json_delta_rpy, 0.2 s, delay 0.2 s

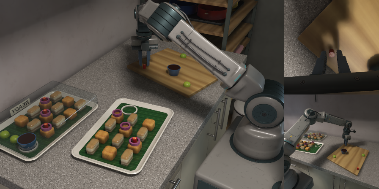R 633 -210 43, -1 -1 -100, -75 -66 1, 21. Camera -81 850 682, 48 -70 -53, -83 -57 0

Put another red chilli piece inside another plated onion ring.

{"arm": {"grip": 0.17}}
